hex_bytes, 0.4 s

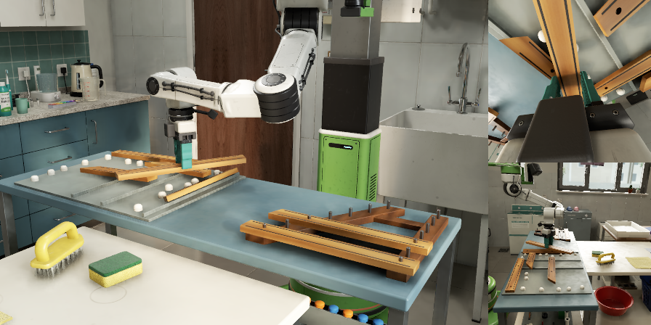R -168 382 1387, 2 100 0, -42 1 91, 41. Base. Camera 470, 0 27 96, 100 0 0

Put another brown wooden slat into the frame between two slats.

68D37180A7CE8152D3A94800800800
